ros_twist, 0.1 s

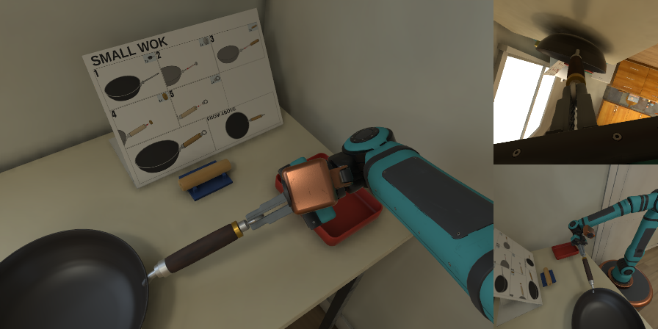R 552 46 147, 3 94 -34, -84 -17 -51, 5. Camera 247 205 657, 61 -28 -74, -39 -92 3

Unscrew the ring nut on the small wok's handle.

twist: {linear: {x: 0.000, y: 0.000, z: 0.000}, angular: {x: -0.01, y: -0.02, z: 0.04}}
gripper: {position: 0.045}
